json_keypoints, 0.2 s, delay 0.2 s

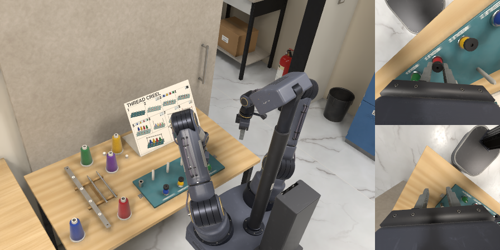R 386 -333 180, 0 0 -100, -65 76 0, 44. L 403 -49 65, 0 0 -100, 67 74 0, 27. Base. Camera -525 847 1436, 58 -51 -64, -62 -78 7
{"right": {"points": [386.6, -332.7, 300.5, 406.9, -357.0, 180.4, 365.7, -308.3, 180.5]}, "left": {"points": [402.5, -49.2, 185.1, 418.4, -31.5, 65.2, 386.9, -66.0, 65.1]}, "base": [0.0, 0.0, 0.000]}

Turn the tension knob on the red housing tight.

{"right": {"points": [386.6, -332.3, 300.6, 406.9, -356.8, 180.6, 365.7, -308.1, 180.7]}, "left": {"points": [402.2, -48.9, 185.5, 418.4, -48.5, 65.5, 386.7, -48.5, 65.4]}, "base": [-0.1, 0.0, 0.000]}
